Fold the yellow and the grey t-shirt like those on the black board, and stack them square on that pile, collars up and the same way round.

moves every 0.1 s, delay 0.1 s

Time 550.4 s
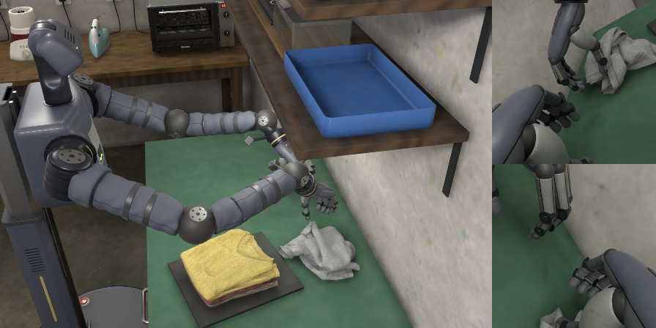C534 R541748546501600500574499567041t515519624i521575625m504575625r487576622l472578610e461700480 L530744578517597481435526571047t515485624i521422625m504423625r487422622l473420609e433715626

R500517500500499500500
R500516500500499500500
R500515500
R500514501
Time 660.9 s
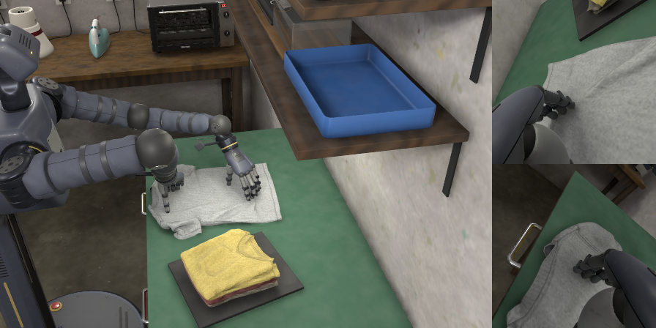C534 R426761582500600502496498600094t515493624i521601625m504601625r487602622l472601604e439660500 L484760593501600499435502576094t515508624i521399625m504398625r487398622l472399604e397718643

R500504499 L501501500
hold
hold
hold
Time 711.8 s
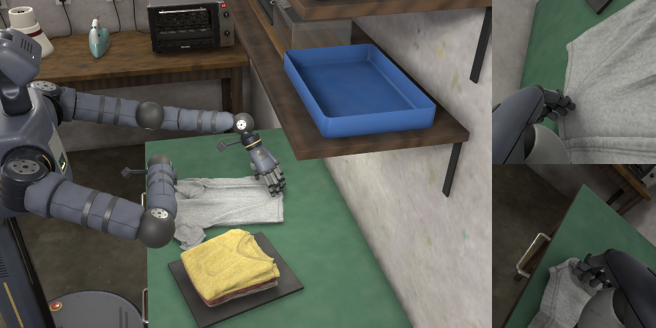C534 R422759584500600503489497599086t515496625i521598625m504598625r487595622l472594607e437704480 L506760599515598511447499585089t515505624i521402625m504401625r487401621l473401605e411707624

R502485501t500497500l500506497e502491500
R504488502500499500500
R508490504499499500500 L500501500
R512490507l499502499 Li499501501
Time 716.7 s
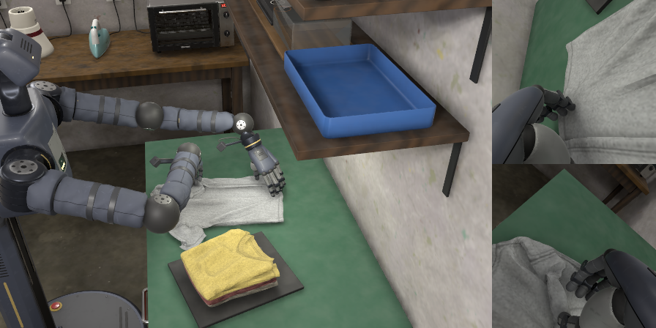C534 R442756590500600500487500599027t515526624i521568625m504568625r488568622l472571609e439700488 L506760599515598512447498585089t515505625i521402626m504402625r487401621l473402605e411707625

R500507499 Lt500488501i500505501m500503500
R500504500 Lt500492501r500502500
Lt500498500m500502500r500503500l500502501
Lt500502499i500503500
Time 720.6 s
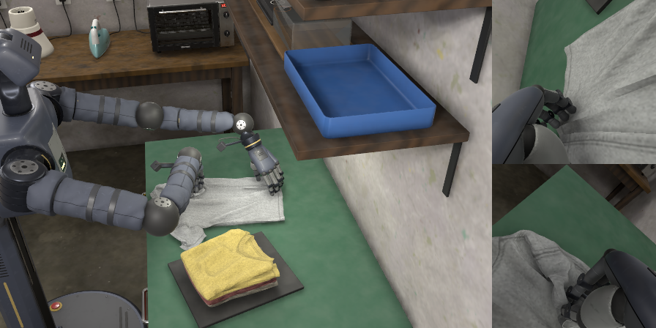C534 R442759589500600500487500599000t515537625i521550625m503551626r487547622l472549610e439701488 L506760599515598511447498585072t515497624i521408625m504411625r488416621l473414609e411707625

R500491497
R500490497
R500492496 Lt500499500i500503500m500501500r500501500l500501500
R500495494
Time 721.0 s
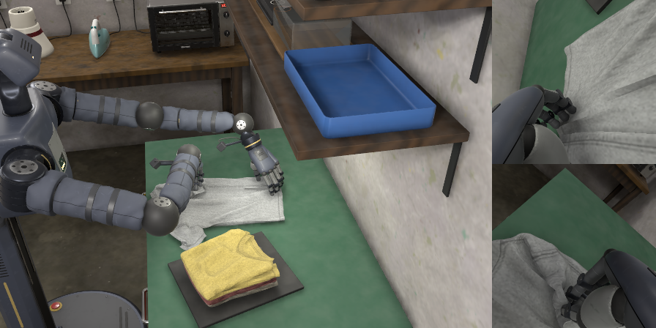C534 R442755588500600500487500599000t515537625i521550625m503551626r487547622l472549610e439700487 L506760599515598511447498585072t515497624i521408625m504412625r488416621l473414609e411707625

R500498492
R500499490 Lt500498500i500503500
R499499489 Lr500501500
R499499488 Lm500501500
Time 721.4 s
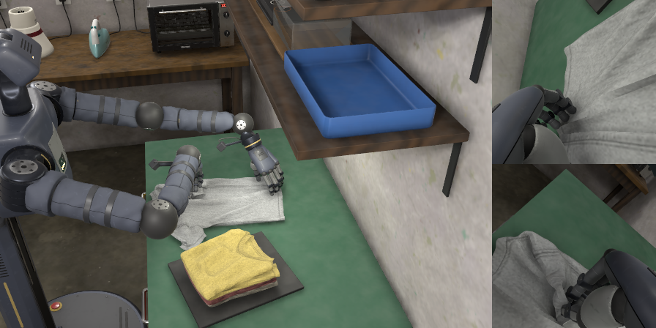C534 R442754584500600500487500599000t515537625i521550625m503551626r487547622l472549610e439699483 L506760599515598511447498585070t515496624i521409625m504412625r488417621l473415609e411707625

R499500489 Li500504501r500501500l500501500
R500501489 Lm500501500
R500502490 Lm500501500r500501500
R500503491 Lt500499500
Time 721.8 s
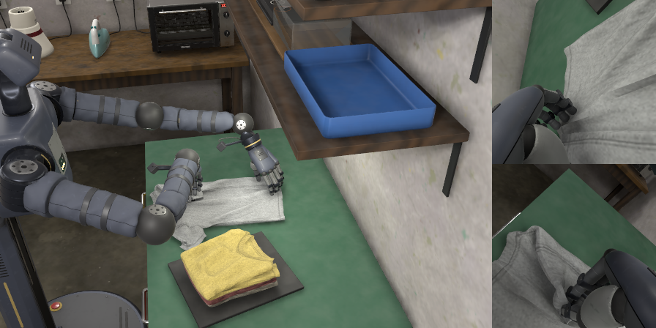C534 R442754579500600500487500599000t515537625i521550625m503551626r487547622l472549610e438699478 L506760599515598511447498585069t515495624i520410625m504413625r488418621l473416609e411707625

R500505492
R500505493
R500504494
R500503496
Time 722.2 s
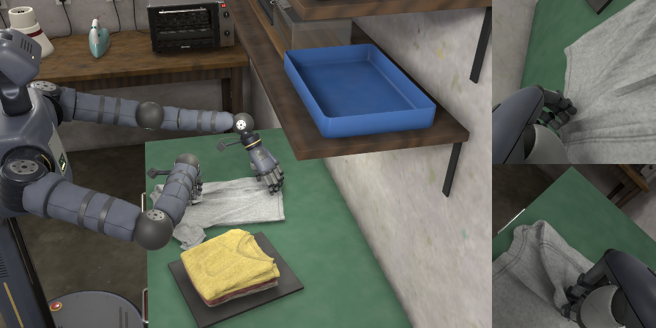C534 R442756576500600500487500599000t515537625i521550625m503551626r487547622l472549610e437700475 L506760599515598511447499585068t515495624i520410625m504414625r488418621l473416609e411707625

Re500498498
hold
hold
hold
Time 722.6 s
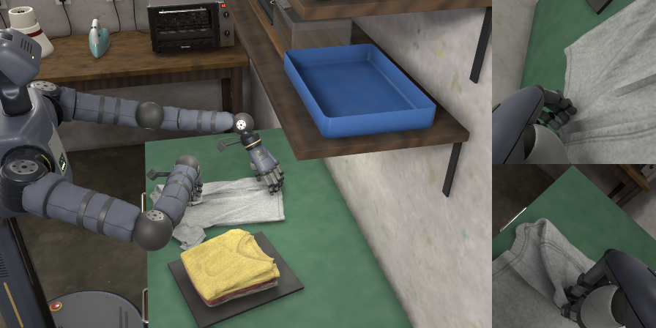C534 R442757575500600500487500599000t515537625i521550625m503551626r487547622l472549610e437699474 L506760599515598511447499585068t515495624i520410625m504414625r488418621l473416609e411707625

R500500500
Rt502521492i499489496l500501500
R500502499t501513495i500498499m501500498r500506500l499505500 Lt500503500i501499500m500496500r500494501l500495500
R501504496t501500498i500507500m501509499r500512500l498515501 Lt500508500i501494500m500491500r500487501l500491499
R501504494t500492499i500511500m501512499r500515500l500514500 Lt500510500i500492500m500488500r500485500l500486496
R501502492499500500500t500490500i500511499m500511500 L500501500i500491500r500488499
R502501490498500500500i500509500r500507500l501505499 Li500493499
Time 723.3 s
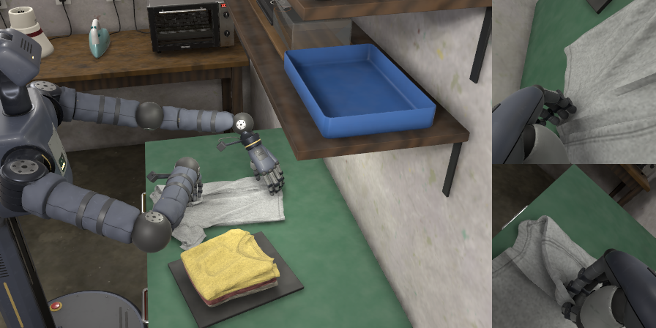C534 R442758574500600500487500599005t515537624i521556625m504558625r487558622l471561610e436700472 L506760599515598511446498584081t514501624i521406626m504405625r488407622l473407608e411707625

R502501490497500499500t500497500i500504500m500502500
R501501490497500499500l500502500
R501501490497500500500m500499500
R501501489 Li501498500
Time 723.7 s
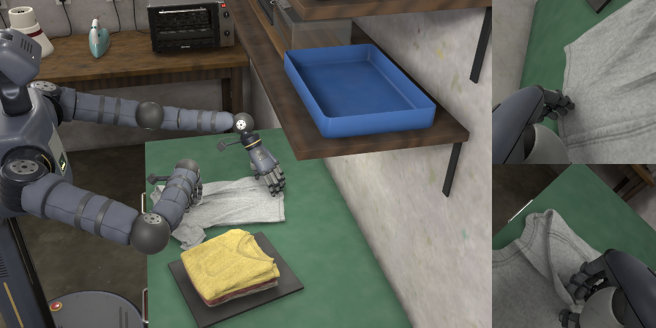C534 R443758569501600496487504599020t515530624i521564625m504565625r487564622l472566609e436699470 L506761599515598512447498584089t515505624i521400625m504401625r488400621l473401605e411707625

R501500489 Li501499500
R501500488 L500499499
R501500488
R501500490 L500499500
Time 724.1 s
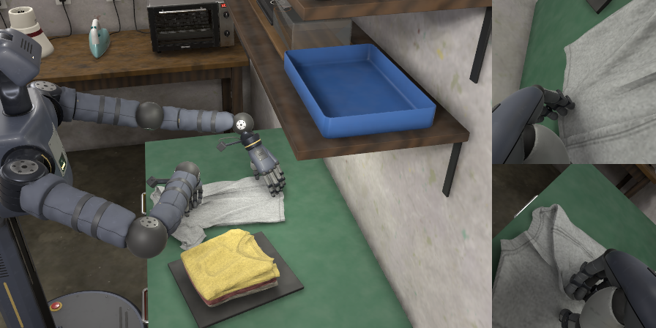C534 R443758564501600495487505599019t515530624i521564625m504564625r487565622l472566609e434699466 L506760599515598512447498585090t515505624i521399625m504401625r488400621l473401605e411707625

R501500491 L499498500i500500501
R500500494 L499497500i500501500
R499499496e499496496 L499497501
R498497497 L499495500i500502500
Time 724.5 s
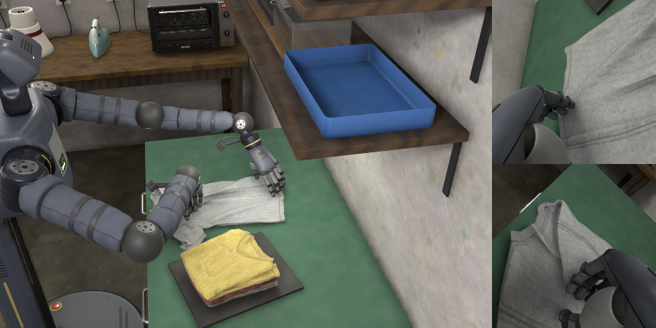C534 R444759560501600495487505599019t515530624i521564625m504564625r487565622l472566609e433698463 L506760599515598512446498584090t515505624i522399626m504401625r488400621l473401605e411707625

R498496497501500500500 L498494500499500500500
R498495497 L496493500
R498493497501500500500 L496492500499501501500
R497491498501500500500 L496491501
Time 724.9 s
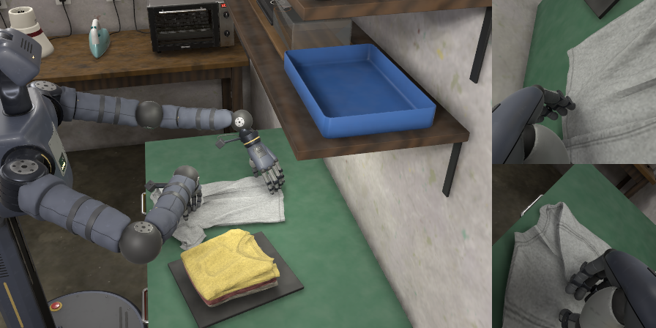C534 R443757559501600496487504599019t515530624i521564625m504564625r487565622l472566609e432697461 L505757599515598511446499584089t515505624i521401626m504401625r488400621l473401605e410707628

R496490498501500500500 L495489500499501501500
R496489498502500500500 L494489500499501501500
R496489498 L494489501498501501500
R497490498501500501500 L495489501498501502500
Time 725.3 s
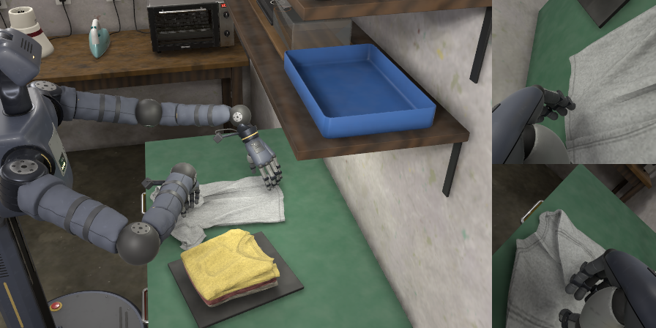C534 R441753558501600498487502599019t515530624i521564625m504564625r487565622l472566609e431696458 L503753599514599509448499585089t515505624i521401626m504401625r488400621l473401605e409707631

R497491499501500501500 L496490500
R497493500501500500500 L497492500
R498496500501500500500 L497495500
R499498500 L499498500499501500500
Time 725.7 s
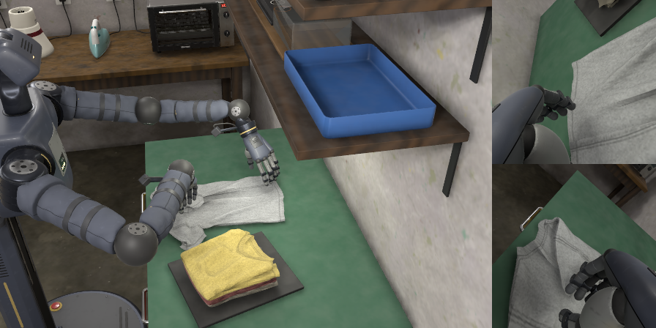C534 R440749558500600500487500599019t515530624i521564625m504564625r487565622l472566609e431694457 L501749599512599508449500586089t515505624i521401626m504401625r488400621l473401605e409706633

L500500500
hold
hold
L493500500500500501500t500492500i500505500m500506500r500506500l500517504
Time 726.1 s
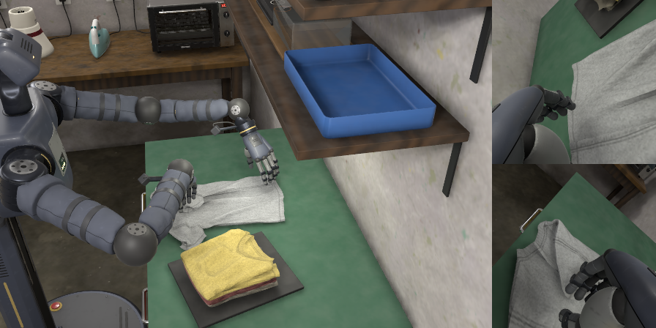C534 R440748558500600500487500599019t515530624i521564625m504564625r487565622l472566609e431694457 L501748599512599507450500586089t515505624i521401626m504401625r488400621l473401605e408706633

L485500500500501501500t500486500i500511500m500512500r500512500l500523504
R499500499 L477500500500502501500t500487500i500511500m500512500r500512500l500520503
L471500500499502501500t500487500i500510500m500512500r500512500l500514500
R498501499 L469500500499502502500t500487500i500511500m500512500r500512500l500505500e482510526
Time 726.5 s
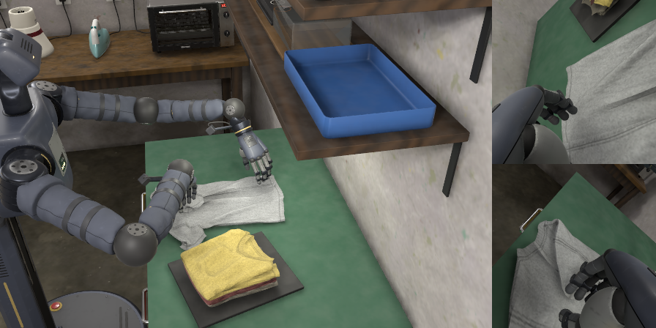C534 R440748557500600500487500599019t515530624i521564625m504564625r487565622l472566609e431694456 L495748599511599507451500587067t515493624i521411626m504412625r488411621l472422609e405710638

R498502499 L469500499499503502500t500488500i500511500m500512500r500512500l500504500
R498502499 L469500498499503502500t500490500i500511500m500512500r500512500
R498502499 L469500498499502502500t500499500i500505500m500504500r500505500l500497500
R498502499 L469500498499502502500t501493499i499505499m500502499r500505500l500499500
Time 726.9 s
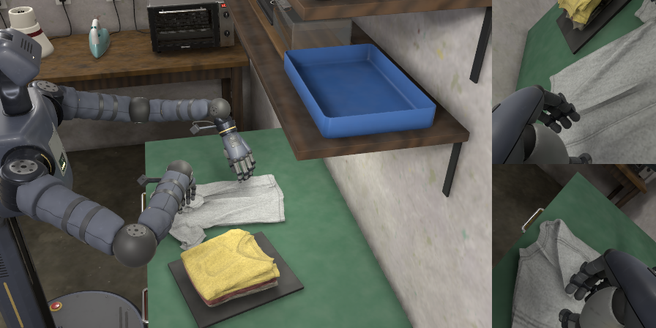C534 R439749557500600500487500599019t515530624i521564625m504564625r487565622l472566609e430695456 L481748598510599505454500589039t515479624i521424626m504426625r488426622l472429609e397714649

R498502499 L470500498499502503500t500499500i500504500m500503500l500501500
R498502499 L470500498499502503500t500497500i500505500m500504500r500503500
R498502499 L470500497499502502500t500495499i500503499m500501500
R498502499 L470499496499502502500t502481496i500510498m500504499
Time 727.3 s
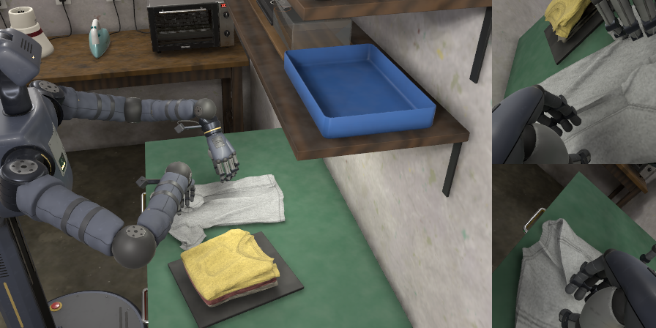C534 R438750556500600500487500599019t515530624i521564625m504564625r487565622l472566609e430695455 L467748597507600504457500590031t515476624i521430626m504430625r488430622l472429609e389718655

R498503499 L470500496499502502500t500498500i500502500m500501500
R497503499 L468502496499502503500t501492498i500506499m500504499
R496503499 L466503495499502503500t499510502i500496501m500499501
R496504499 L465505495499502503500
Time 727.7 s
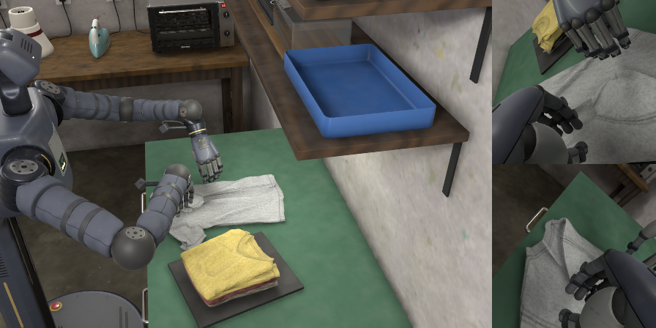C534 R437751556500600500487500599019t515530624i521564625m504564625r487565622l472566609e430696455 L454748595504600502459500591018t516467623i521436625m504433625r488431621l472429609e382720661

R497506498 L467508495499501502500
R497508498 L472510495499501502500
R497509499 L478512496499501502500
R499512500e500502501 L487515497
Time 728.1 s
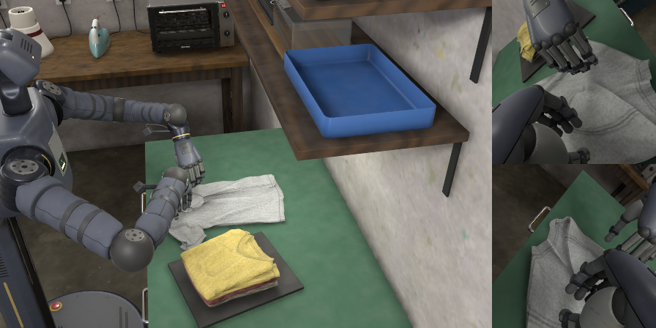C534 R436754555500600500487500599019t515530624i521564625m504564625r487565622l472566609e429697454 L439752592501600501461500592027t515474624i521433625m504432625r488431621l472429609e374722665

R500515500 L493517499
R500514500 L497516500
R500512500 L499513500
R500507500 L500507500
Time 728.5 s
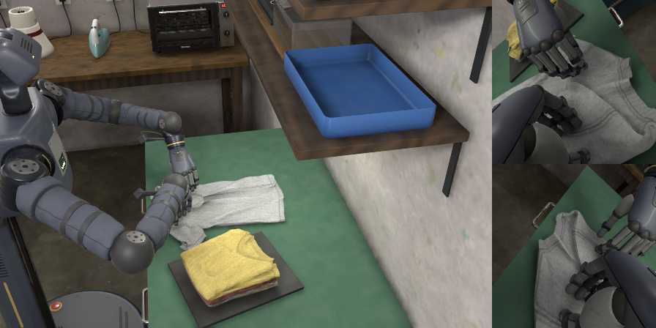C534 R435760555500600500487500599019t515530624i521564625m504564625r487565622l472566609e429699455 L435758592500600500462500592027t515474624i521432625m504432626r488431621l472429609e370725666

hold
L500501500
Lm499500500
Rt500501500
L500501501
Rt500501501 L500501502
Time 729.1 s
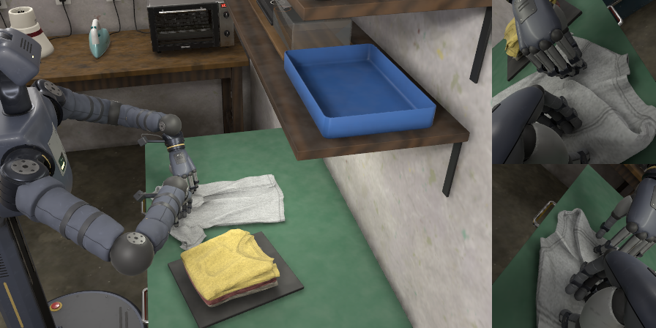C534 R435761555500600500487500599019t515529624i521564625m504563625r487565622l472566609e429699455 L435760592500600500462500592027t515474624i521433625m504432625r488431621l472429609e370726666

Rm500501501 L500501504i500499500
Rt500501501 L500501505
Rt500501500 L499501506
Rm500501500 L499501506i500501500
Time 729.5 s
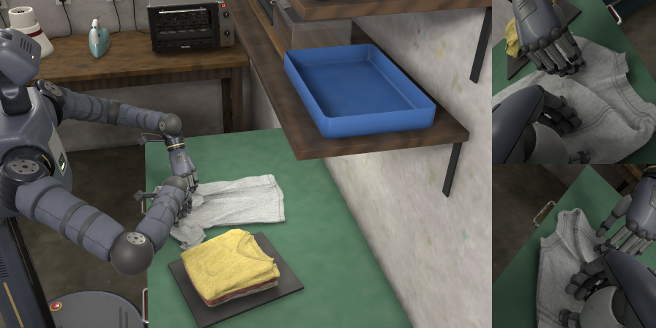C534 R435761555500600500487500599019t515530625i521564625m504563625r487565622l472566609e429699455 L435760593500600500462500592028t515474624i521431625m504432625r488431621l472429609e369725666

Ri501500500 L499501506m501501500
L500501505
L500501505i500502500
L500501505
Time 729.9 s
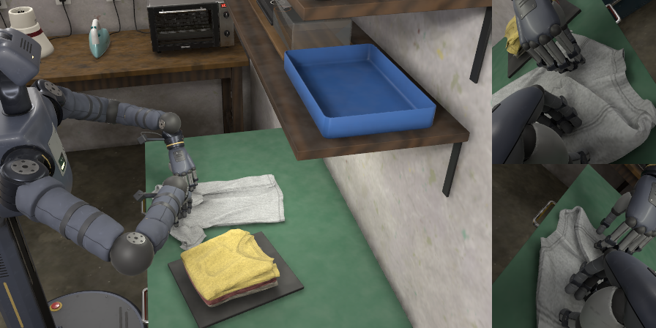C534 R435761555500600500487500599019t515530625i521564625m504564625r487565622l472566609e429699455 L434760595500600500462500592028t515474624i521431625m504432625r488431621l472429609e367725667

L500501504
Ri500499500
Ri499499500 L500501501
Rt500500499 L500501501
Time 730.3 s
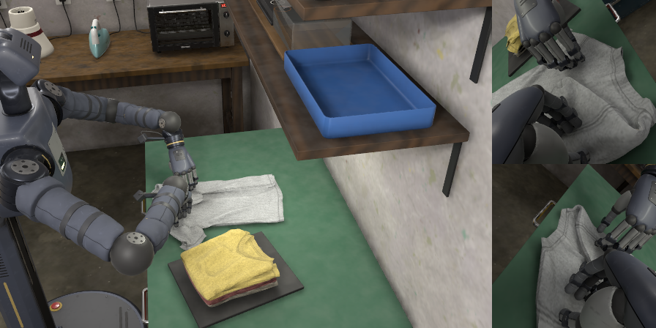C534 R435761555500600500487500599019t515530625i521564625m504564625r487565622l472566609e429699455 L434760596500600500462500592028t515474624i521432626m504432625r488431621l472429609e366724668

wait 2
Lm499501499
hold
Rt500501500
hold
Rt500499500i500503500m499504500r500502500l500503500 Lt500501500m500499500r500499500l500499500
R501497499t501495500i500507500m499507500r500505500l500505500 L500496500i499500500m500499501
R501490500i500508501m499508501 L500490500
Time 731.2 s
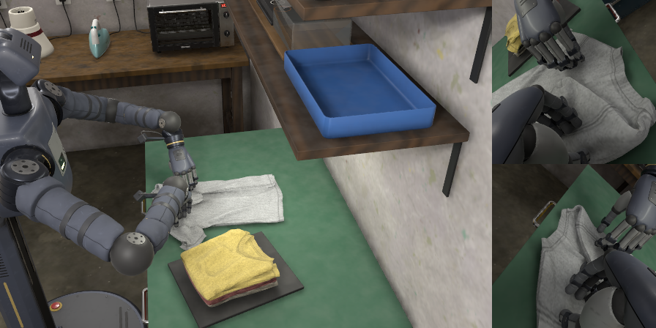C534 R435761555500600500487500599020t515529624i521564625m504565625r487566622l472567609e429699455 L434760597500600500462500592028t515475624i521432626m504432625r488431621l472429609e366724668

R501482501i500505500m500504500 L500485500
R502479500t500499500i500501500m501500500 L500483500i500499500
R507482499500500499500i500498500m501498500 L500484499i501499500m501499500
R513487499 L501488497
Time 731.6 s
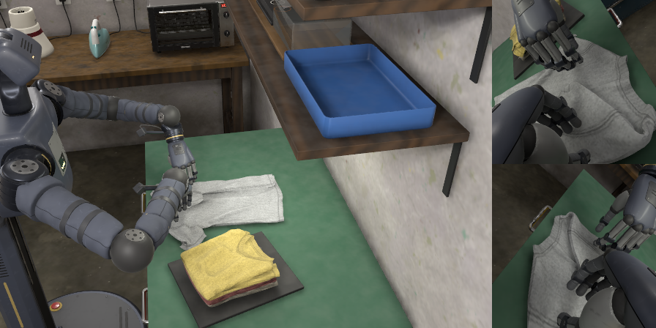C534 R436753555500600500487500599031t516525624i521570625m504570625r487569622l472571609e429697454 L434754597500600500462500592029t515475624i520432626m504432625r488430622l472429609e368722669

R519491499500501499500i500499500 L501492494500501500500
R525493499501502498500 L502493492
R530494498501502497500e502495501 L502494490500501500500
R533494497501501496500e503495504 L502495489e510498496
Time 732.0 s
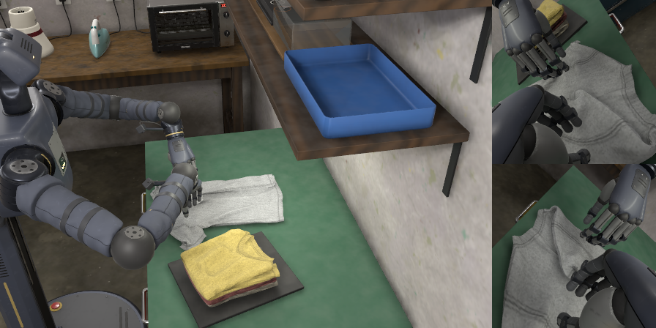C534 R446749555503600501489499599029t516525624i521569626m504569625r487569622l472571609e430695455 L435750594500600500462500593029t515475624i521431626m504431625r488430622l472429609e370721668

R535495498501501496500e504497506 L502496489500501500500
R535497499501502497500 L503497488500502500500
R534498500501502497500 L503498486
R532499501501502496500 L503499486500501500500
